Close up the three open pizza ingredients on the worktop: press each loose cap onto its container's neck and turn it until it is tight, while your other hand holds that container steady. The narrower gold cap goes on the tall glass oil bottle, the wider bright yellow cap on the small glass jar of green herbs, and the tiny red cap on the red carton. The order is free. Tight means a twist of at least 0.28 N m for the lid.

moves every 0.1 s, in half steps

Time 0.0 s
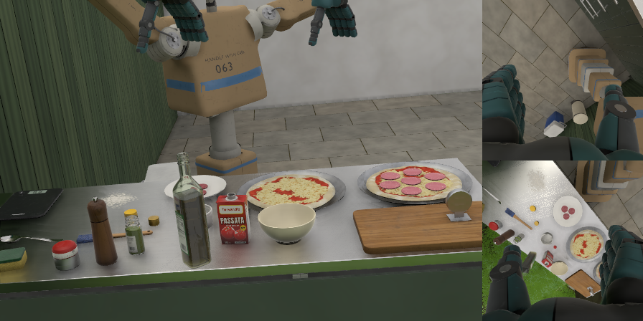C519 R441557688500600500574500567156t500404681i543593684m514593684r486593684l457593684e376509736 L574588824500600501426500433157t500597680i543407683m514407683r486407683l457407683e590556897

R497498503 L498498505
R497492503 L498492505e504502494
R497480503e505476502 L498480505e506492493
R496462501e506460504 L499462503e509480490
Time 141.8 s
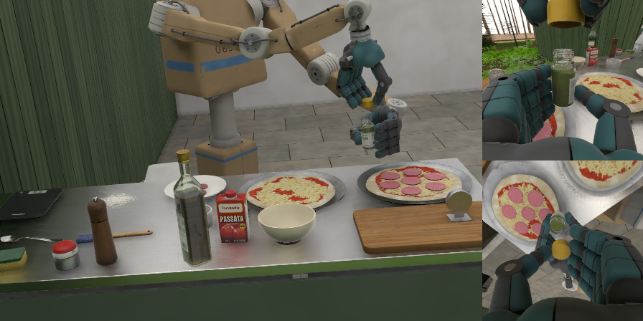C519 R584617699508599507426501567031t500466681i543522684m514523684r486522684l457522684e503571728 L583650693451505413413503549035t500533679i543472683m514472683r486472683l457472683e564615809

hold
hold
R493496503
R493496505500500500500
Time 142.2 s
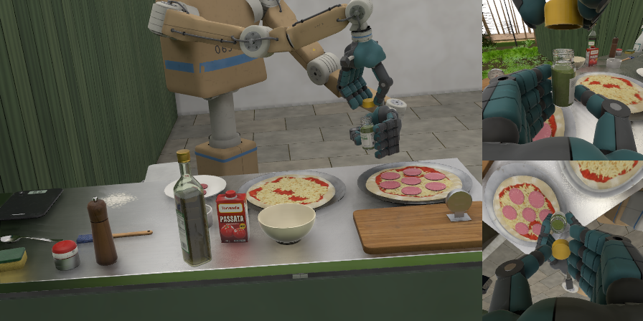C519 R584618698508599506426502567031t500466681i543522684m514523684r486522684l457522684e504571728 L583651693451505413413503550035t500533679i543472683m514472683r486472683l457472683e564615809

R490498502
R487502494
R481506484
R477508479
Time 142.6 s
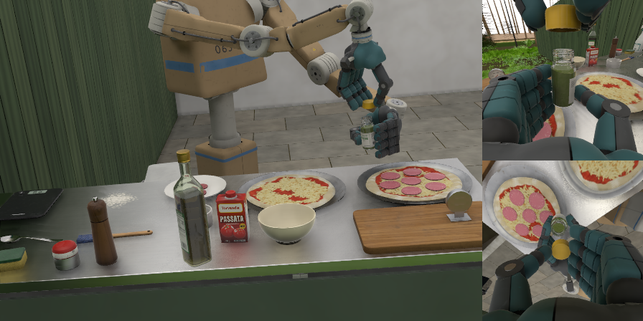C519 R583618696508600506426502567031t500466681i543522684m514523684r486522684l457522684e503571727 L583650693451505413413503549035t500533679i543472683m514472683r486472683l457472683e564615809

R476508477
R477510479
R482510485
R486508490
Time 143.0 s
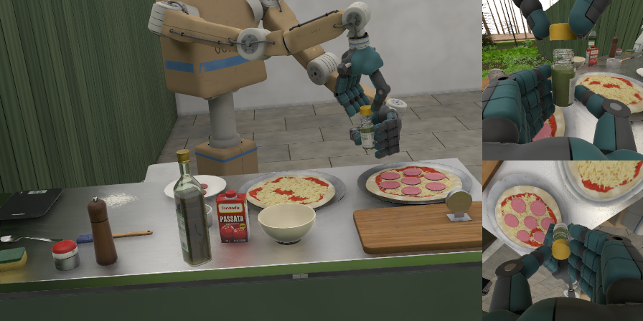C519 R580621691508599506426502567031t500466681i543522684m514523684r486522684l457522684e501573725 L583651693451505413413503550035t500533679i543472683m514472683r486472683l457472683e564615809

R488504496
R489502500
R491500503
L491490505
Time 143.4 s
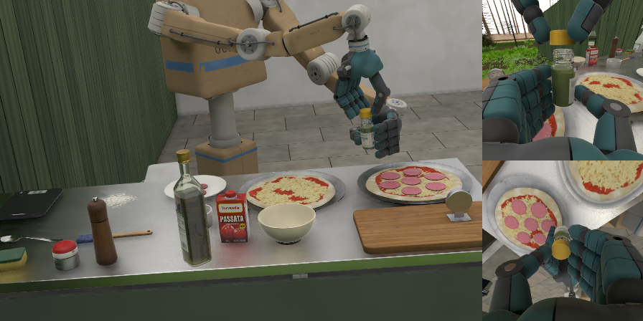C519 R580623690508599506426502567031t500466681i543522684m514523684r486522684l457522684e501573724 L583650693451505413413503550035t500533679i543472683m514472683r486472683l457472683e564615809

hold
L491492505t500476493i500514496
hold
R489500506
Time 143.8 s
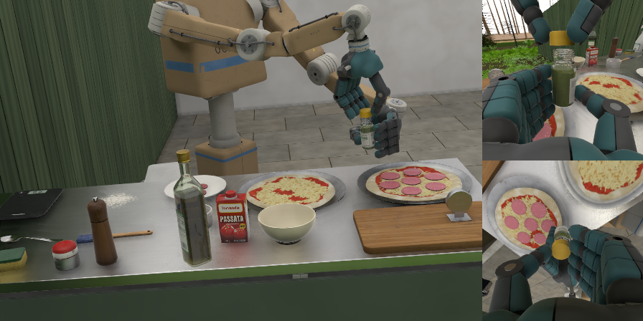C519 R580623690508600506426502567031t500466681i543522684m514523684r486522684l457522684e501573725 L583650693451505413413503550035t500534680i543473683m514473683r486473683l457473683e564615810

R489504506
R491508505
R493508505
R491508505
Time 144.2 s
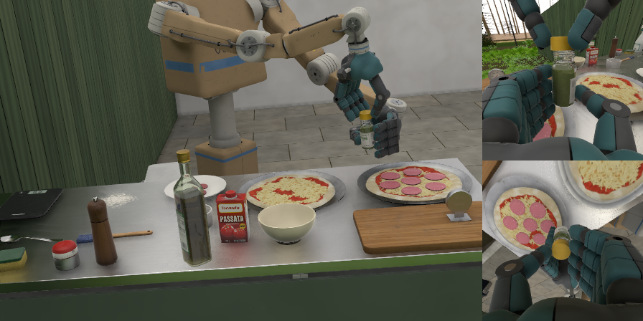C519 R580625690508599506426502567031t500466681i543522684m514523684r486522684l457522684e501574725 L583650693451505413413503550035t500534680i543473683m514473683r486473683l457473683e564615809

R491506505
R491508505
R489494504 L491490505
R489492504
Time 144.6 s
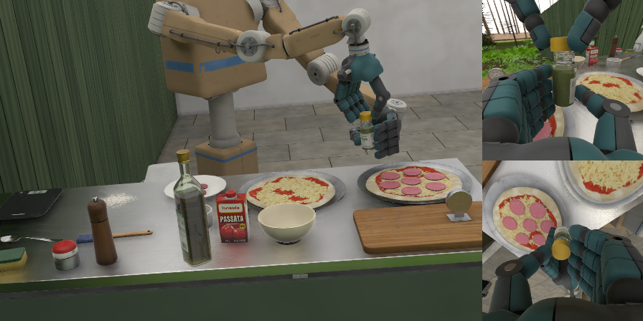C519 R580625690508600506426502567031t500466681i543522684m514522684r486522684l457522684e501574725 L583651693451505413413503550035t500534680i543473683m514473683r486473683l457473683e564615810

hold
hold
hold
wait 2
R491498505
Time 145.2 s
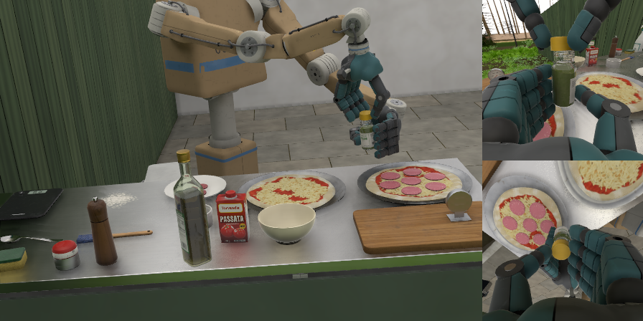C519 R580625690508600506426502567031t500466681i543522684m514522684r486522684l457522684e501574725 L583651693451505413413503550035t500534680i543473683m514473683r486473683l457473683e564615810

R489498506
R489500506
R489500504
R489498504
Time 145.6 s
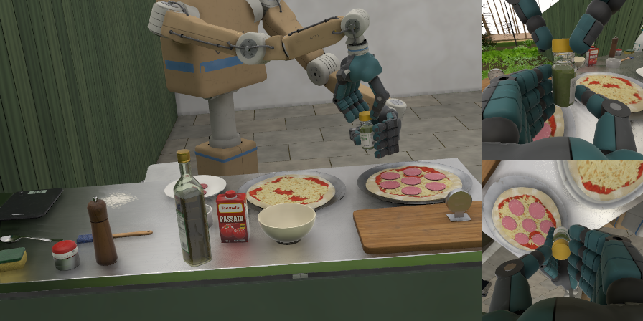C519 R579626691508600506426502567031t500466681i543522684m514522684r486522684l457522684e500576725 L583651693451505413413503550035t500534680i543473683m514473683r486473683l457473683e564615810

hold
R491500505
R491500505
R491500505
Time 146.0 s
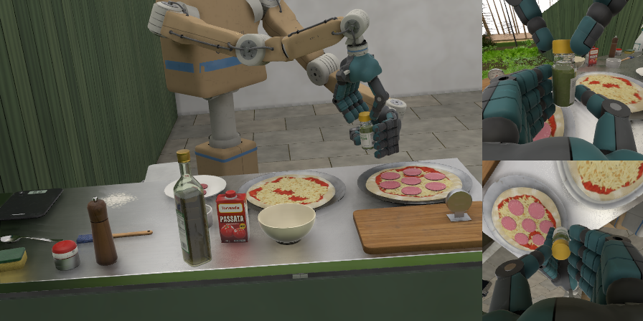C519 R579626691508600506426502567031t500466681i543522684m514522684r486522684l457522684e500577725 L583651694451505413413503550035t500534680i543473683m514473683r486473683l457473683e564615810

R491500503
R491500503
R493500503 Lt500474492i500512496m500512496
R493500505
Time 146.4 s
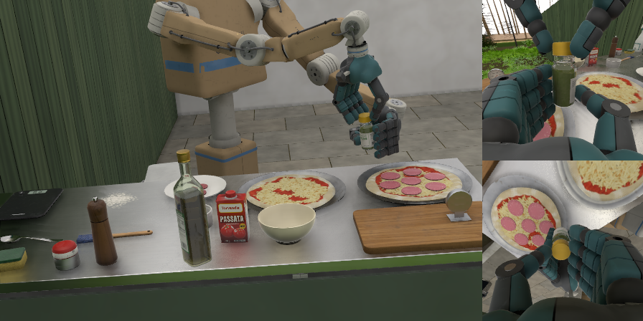C519 R579627691508600506426502567031t500466681i543522684m514522684r486522684l457522684e500577725 L583651693451505413413503550035t500534680i543473683m514473683r486473683l457473683e564615810

R491500505
R491500505
R491500505
R493500505
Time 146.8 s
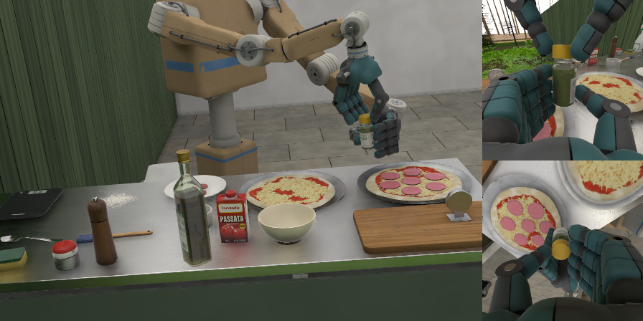C519 R579628691508600506426502567031t500466681i543522684m514522684r486522684l457522684e500577725 L583651694451505413413503550035t500534680i543473683m514473683r486473683l457473683e564616810

hold
R491498503
hold
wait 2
R491500505t500503500i500499500m500499500r500499500l500499500
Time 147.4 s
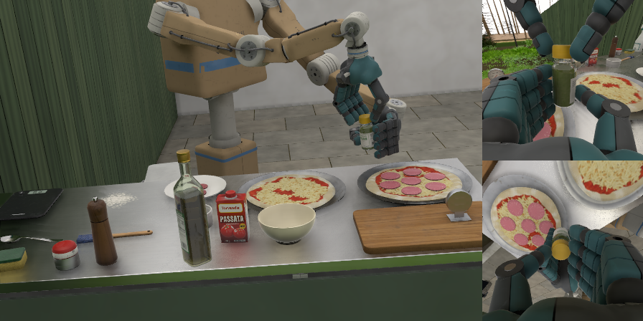C519 R579628691508599506426502567031t500466681i543522684m514522684r486522684l457522684e500578725 L583651694451505413413503550035t500534680i543473683m514473683r486473683l457473683e564615810

Rt500501500i500501500m500501500r500501500l500501500
Rt500499500
Rt500498500i500502500m500502500r500502500l500502500
R493500503t500497500i500502500m500502500r500502500l500502500
Rt500497500i500503500m500503500r500503500l500503500
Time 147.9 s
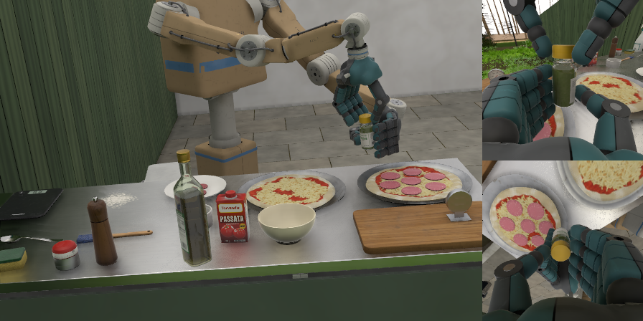C519 R579629691508600506426501567036t500463681i543525684m514525684r486525684l457525684e500577725 L583650693451505413413503550035t500534680i543473683m514473683r486473683l457473683e564615810

Rt500497500
R494496502t500498500i500503500m500503500r500503500l500503500
Rt500501500i500505500m500505500r500505500l500505500
Rt500503500
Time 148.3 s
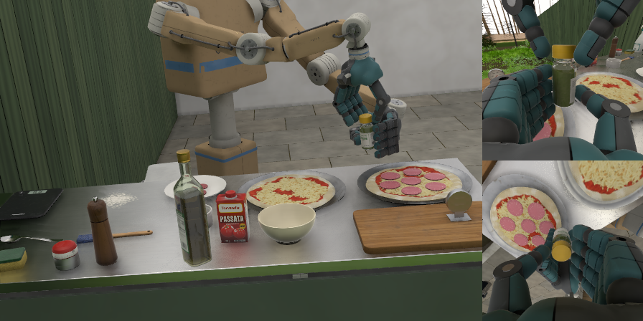C519 R580629691508600506426501567041t500462681i543529684m514529684r486529684l457529684e501576725 L583651693451505413413503550035t500534680i543473683m514473683r486473683l457473683e564615810

Rt500504500
hold
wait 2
R489498504
R484498504
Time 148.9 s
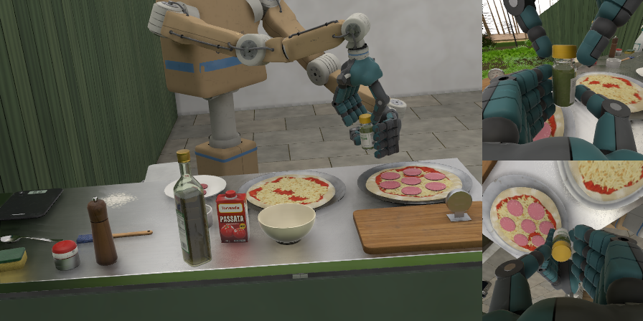C519 R579629691508600506426502567040t500465681i543531684m514531684r486531684l457531684e500577725 L583651694451505413413503550035t500534680i543473683m514473683r486473683l457473683e564615810

hold
R488496502t500501499
Rt500502499
hold
Ri500498500m500498500r500498500l500498500
R491498503t500501500i500494500m500494500r500494500l500494500
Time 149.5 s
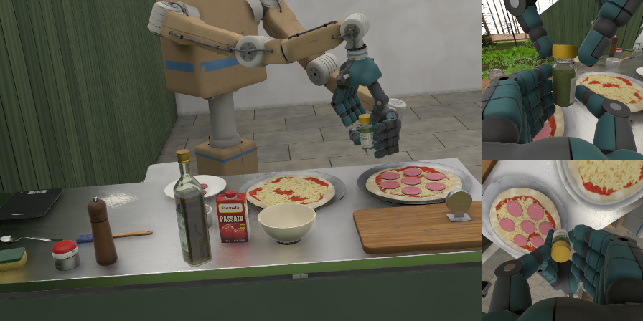C519 R579629690508600506426502567039t500465680i543530684m514530684r486530684l457530684e500578725 L583651693451505413413503550035t500534680i543473683m514473683r486473683l457473683e564615810

hold
R491498503i500494500m500494500r500494500l500494500
Ri500494500m500494500r500494500l500494500
Rt500501500i500494500m500494500r500494500l500494500
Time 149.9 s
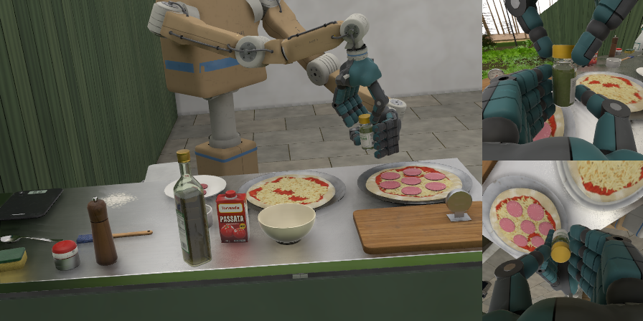C519 R578629690508600506426502567032t500465681i543523684m514523684r486523684l457523684e500578725 L583651693451505413413503550035t500534680i543473683m514473683r486473683l457473683e564615810

R493498505i500494500m500494500r500499500l500494500
Ri500493499m500493499l500493499
Ri500493499m500498499r500501499l500493499
Ri500493499l500493499
Rt500502499
hold
Rt500502499
Rt500501499
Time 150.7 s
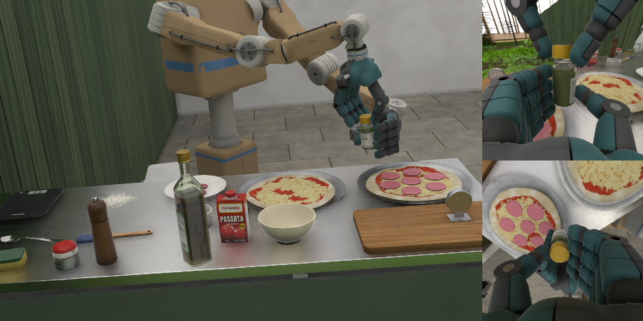C519 R579629691508600506426502567031t500463681i543520684m514520684r486520684l457520684e500578725 L583651693451505413413503550035t500534680i543473683m514473683r486473683l457473683e564615810

R491498503501516502500
R493498505503540503500t500508498i500496498m500496498r500496498l500496498
R494496507505568502500t500519495i500491497m500492497r500491497l500491497
R496496506506594504500t500529490i500487495m500488495r500488495l500487495
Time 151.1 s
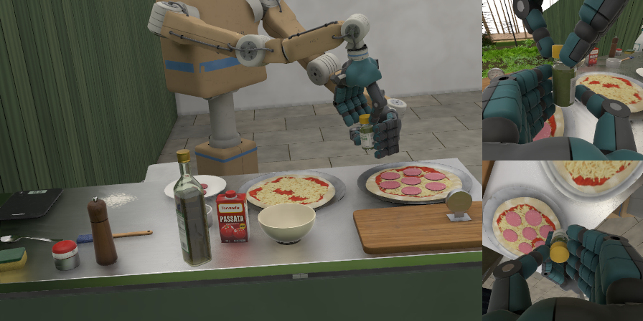C519 R579629691507600507441499581030t500463680i543519684m514519684r486519684l457519684e500578725 L583651693451505413413503550035t500534680i543473683m514473683r486473683l457473683e564615809

R496498506507606506500t500529490m500487495r500487495
R498496505509608507500
R497496503508610505500t500527491
R496496501507612506500
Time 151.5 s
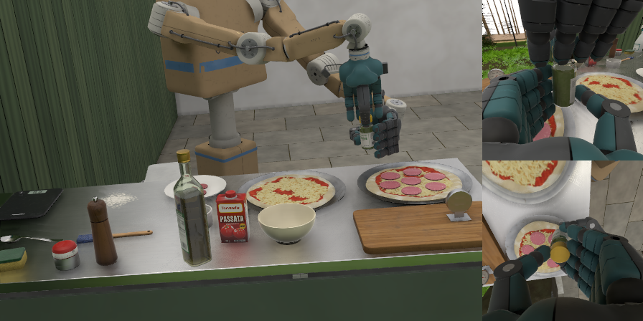C519 R580629691508599507527491596028t500465679i543518683m514518683r486518683l457518683e501576726 L583650693451505413413503550035t500534680i543473683m514473683r486473683l457473683e564615809

R496498501507610508500
R496496500507610508500
R494496500507610506500
R491498499507610506500
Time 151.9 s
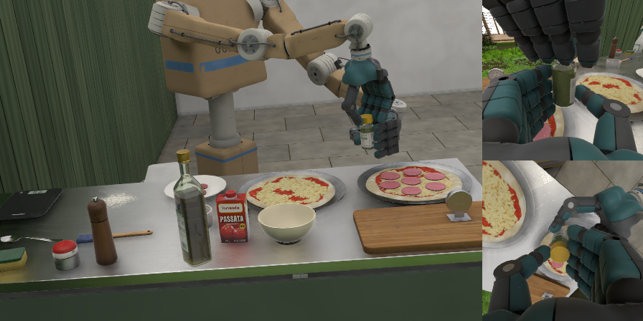C519 R581629691508599507589490544028t500465679i543518683m514518683r486518683l457518683e502573726 L583651693451504413413502550035t500534680i543473683m514473683r486473683l457473683e564615809

R491498499507610508500
R489498500507610508500
R487496500507608508500
R485498501507610508500
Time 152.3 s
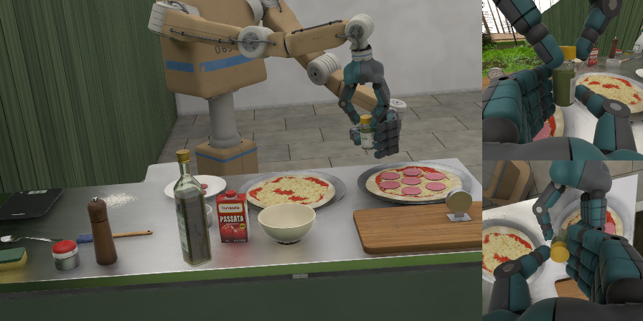C519 R582630690508599507593495463028t500465680i543518683m514518683r486518683l457518683e502571726 L583651693451505413413502549035t500534680i543473683m514473683r486473683l457473683e564615809

R485496501507610508500
R484498502509610507500
R482496503508604505500
R482496504506594504500 L489490506
